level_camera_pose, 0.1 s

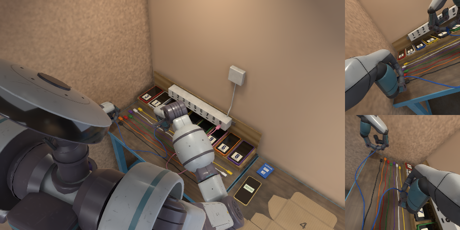R -60 1067 941, 3 100 8, -43 -6 90, 0, tips 24 45 133, 27 71 136, 9 56 80. L -316 1097 1008, 21 95 22, -54 30 -79, 0, tips 24 -46 133, 28 -66 135, 9 -54 89. Base. Camera 1177, -1 72 69, 100 1 0
R485767485503600508457494590000t500500500i500500500m500500500 L421774502521595522446530421000t500500500i500500500m500500500 B500500500

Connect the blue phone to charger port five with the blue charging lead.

R479767495500600506443494582000t503521487i505478485 Lt500498499i500503499
